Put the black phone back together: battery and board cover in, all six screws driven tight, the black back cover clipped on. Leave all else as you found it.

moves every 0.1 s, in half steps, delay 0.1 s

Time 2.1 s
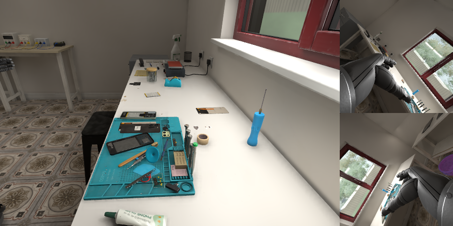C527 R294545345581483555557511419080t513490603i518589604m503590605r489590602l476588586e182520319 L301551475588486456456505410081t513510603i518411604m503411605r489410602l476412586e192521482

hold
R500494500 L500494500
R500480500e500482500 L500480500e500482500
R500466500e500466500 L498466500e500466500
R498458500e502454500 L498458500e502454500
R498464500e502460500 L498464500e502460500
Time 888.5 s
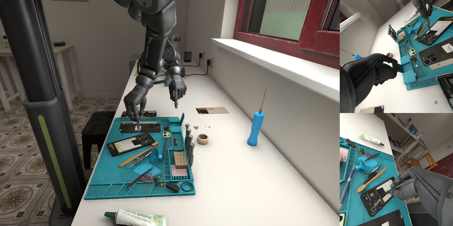C527 R473580400500600498441499419002t512532604i520546606m505547606r492534552l482534547e490483373 L506583447495600499462499592000t528435579i524411604m505467554r492468549l482469546e462491510

R501498506
hold
hold
hold
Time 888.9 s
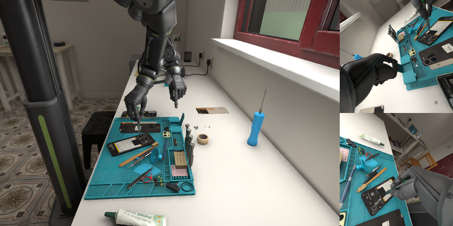C527 R473580401500600498441499419002t512532604i520546606m505547606r492534552l482534547e490483374 L506583447495600499462499592000t528435579i524411604m505467554r492468549l482469546e462491510

hold
hold
hold
hold
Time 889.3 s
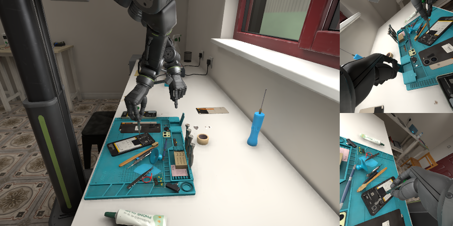C527 R473580401500600498441499419002t512532604i520546606m505547606r492534552l482534547e490483374 L506583447495600499462499592000t528435579i524411604m505467554r492468549l482469546e462491510

R498502502500496500500
R496504501500494500500
hold
hold
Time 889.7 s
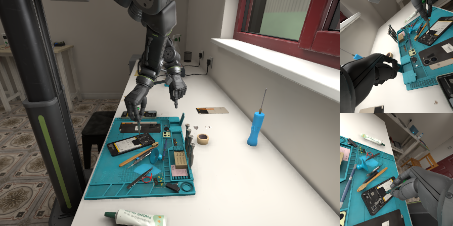C527 R473581401500600498443499418002t512532604i520546606m505547606r492534552l482534547e490483374 L506583447495600499462499592000t528435579i524411604m505467554r492468549l482469546e462491510

hold
hold
hold
hold
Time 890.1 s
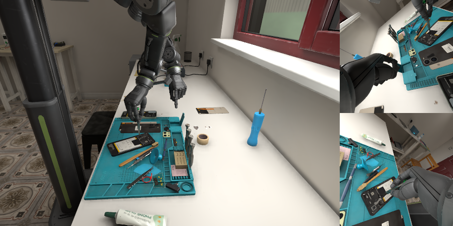C527 R473581401500600498444499417002t512532604i520546606m505547606r492534552l482534547e490483374 L506583447495600499462499592000t528435579i524411604m505467554r492468549l482469546e462491510

hold
R498498502498502500500
R498498502498504500500
R498498502500506500500
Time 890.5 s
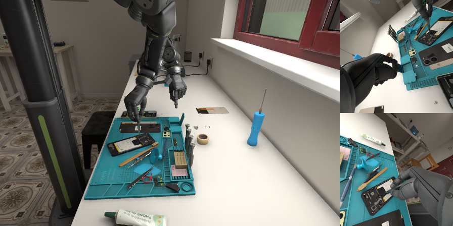C527 R473581401500600498443498418002t512532604i520546606m505547606r492534552l482534547e490483375 L506583447495600499462499592000t528435579i524411604m505467554r492468549l482469546e462491510

R498498502500504500500
hold
hold
hold
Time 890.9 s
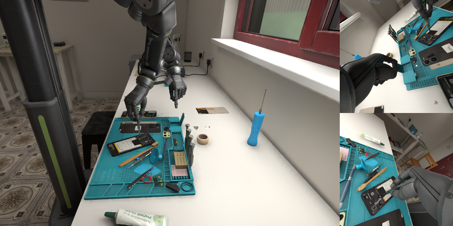C527 R473581401500600498441498419002t512532604i520546606m505547606r492534552l482534547e490483374 L506583447495600499462499592000t528435579i524411604m505467554r492468549l482469546e462491510

hold
hold
R498498502500496500500
R498498500500494500500
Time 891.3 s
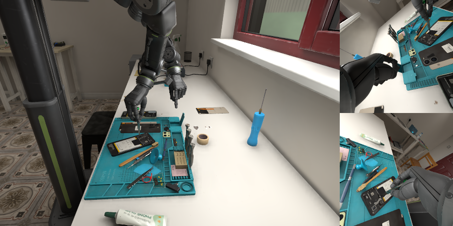C527 R473581401500600498442498419002t512532604i520546606m505547606r492534552l482534547e490483374 L506583447495600499462499592000t528435579i524411604m505467554r492468549l482469546e462491510

hold
hold
hold
hold
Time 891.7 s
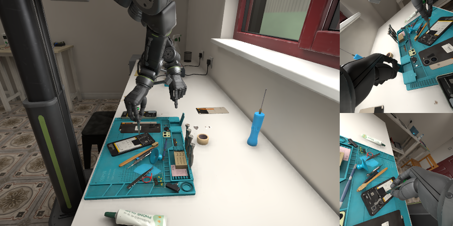C527 R473581401500600498444498417002t512532604i520546606m505547606r492534552l482534547e490483374 L506583447495600499462499592000t528435579i524411604m505467554r492468549l482469546e462491510

hold
hold
hold
R499498504
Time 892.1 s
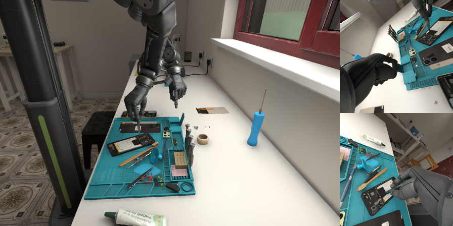C527 R473581401500600498444498417002t512532604i520546606m505547606r492534552l482534547e490483375 L506583447495600499462499592000t528435579i524411604m505467554r492468549l482469546e462491510

hold
hold
hold
hold
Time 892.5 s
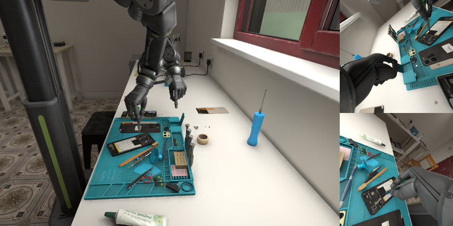C527 R473581401500600498444498417002t512532604i520546606m505547606r492534552l482534547e490483375 L506583447495600499462499592000t528435579i524411604m505467554r492468549l482469546e462491510

hold
hold
hold
hold
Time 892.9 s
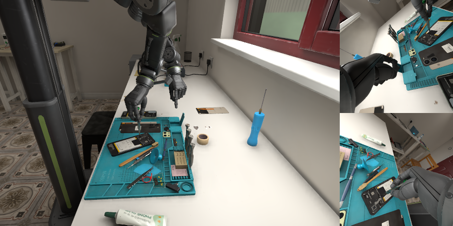C527 R473581401500600498444498417002t512532604i520546606m505547606r492534552l482534547e490483375 L506583447495600499462499592000t528435579i524411604m505467554r492468549l482469546e462491510

R498500500500502500500
R496500499500506500500
hold
hold
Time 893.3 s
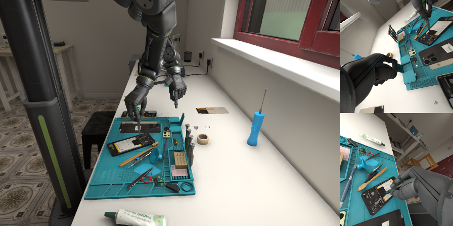C527 R473581401500600498442498419002t512532604i520546606m505547606r492534552l482534547e490483374 L506583447495600499462499592000t528435579i524411604m505467554r492468549l482469546e462491510

hold
hold
hold
hold
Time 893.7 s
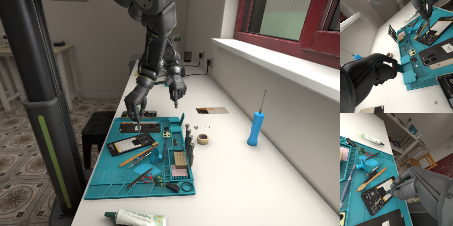C527 R473581401500600498441498419002t512532604i520546606m505547606r492534552l482534547e490483374 L506583447495600499462499592000t528435579i524411604m505467554r492468549l482469546e462491510

hold
R498498502500496500500
R498498502500494500500
hold
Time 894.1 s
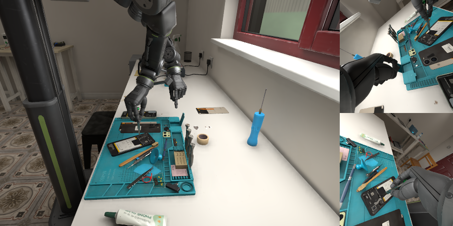C527 R473581401500600498443498418002t512532604i520546606m505547606r492534552l482534547e490483374 L506583447495600499462499592000t528435579i524411604m505467554r492468549l482469546e462491510

hold
hold
hold
hold
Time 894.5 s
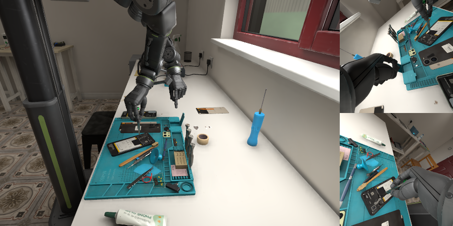C527 R473581401500600498444498417002t512532604i520546606m505547606r492534552l482534547e490483375 L506583447495600499462499592000t528435579i524411604m505467554r492468549l482469546e462491510

hold
hold
R498498500500502498500
R498498500500506498500
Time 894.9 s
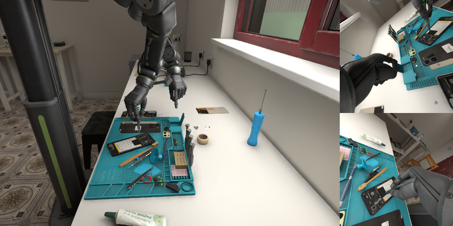C527 R473581401500600498443498418002t512532604i520546606m505547606r492534552l482534547e490483375 L506583447495600499462499592000t528435579i524411604m505467554r492468549l482469546e462491510

hold
hold
hold
hold
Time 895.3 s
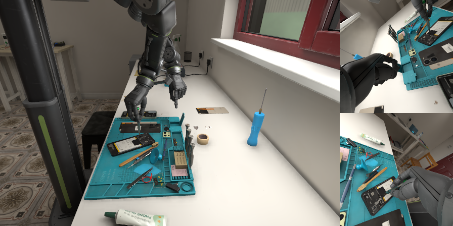C527 R473581401501600498441499419002t512532604i520546606m505547606r492534552l482534547e490483374 L506583447495600499462499592000t528435579i524411604m505467554r492468549l482469546e462491510

hold
hold
hold
R498498502500496500500
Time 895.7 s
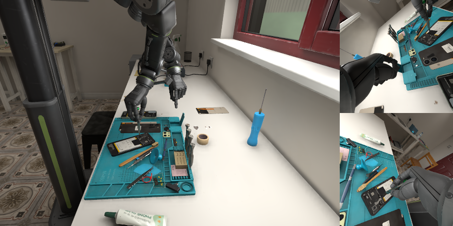C527 R473581401501600498441499419002t512532604i520546606m505547606r492534552l482534547e490483374 L506583447495600499462499592000t528435579i524411604m505467554r492468549l482469546e462491510

R498498502500494500500
hold
hold
hold
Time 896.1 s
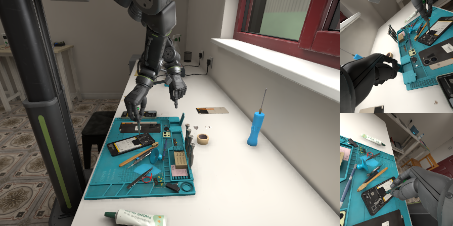C527 R473581401500600498443499418002t512532604i520546606m505547606r492534552l482534547e490483374 L506583447495600499462499592000t528435579i524411604m505467554r492468549l482469546e462491510

hold
hold
hold
hold
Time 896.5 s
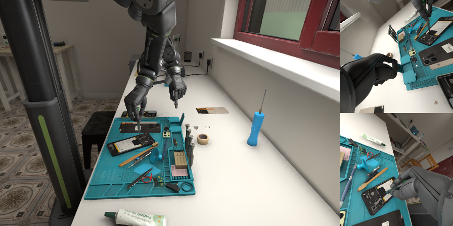C527 R473581401500600498444499417002t512532604i520546606m505547606r492534552l482534547e490483374 L506583447495600499462499592000t528435579i524411604m505467554r492468549l482469546e462491510

R498504502
R498506502
R498506502
hold
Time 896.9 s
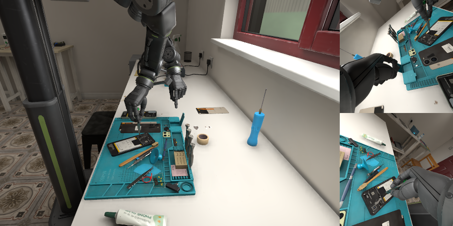C527 R473581401500600498444499417002t512532604i520546606m505547606r492534552l482534547e490484375 L506583447495600499462499592000t528435579i524411604m505467554r492468549l482469546e462491510

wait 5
R498500500
hold
hold
R498502502
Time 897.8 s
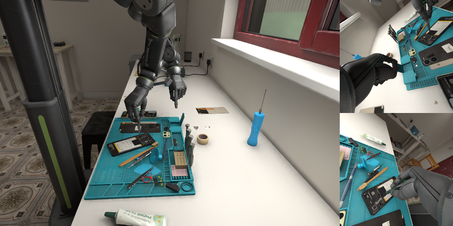C527 R473582401500600498444499417002t512532604i520546606m505547606r492534552l482534547e490484375 L505583447495600499462499592000t528435579i524411604m505467554r492468549l482469546e462491510

R498502502500508500500
R498502502500516500500
R498500500500530500500
R498500500500542500500
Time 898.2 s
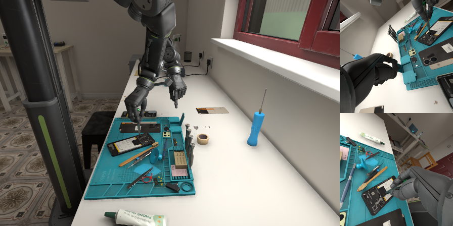C527 R473582401500600498438499422001t512532604i520546606m505547606r492534552l482534547e489484374 L505583447495600499462499592000t528435579i524411604m505467554r492468549l482469546e462491510

R498500500500558500500
R498500502500570500500
R500500502500580500500
R500500502500584500500
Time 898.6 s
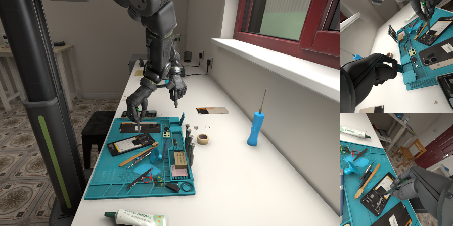C527 R473582401499600498415499447001t512532604i520546606m505547606r492534552l482534547e487484369 L505583447495600499462499592000t528435579i524411604m505467554r492468549l482469546e462491510

R500500500500584500500
R498500500500584500500
R500500500500582500500e478492458
R500502500500580500500
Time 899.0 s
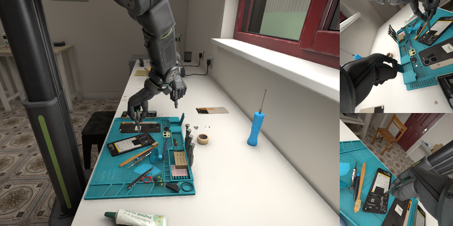C527 R473582401499600498400498491001t512532604i520546606m505547606r492534552l482534547e482483361 L505583447495600499462499592000t528435579i524411604m505467554r492468549l482469546e462491510

R500502502500578500500
R500500502500576500500
R498500500500576500500
R498500500500574498500
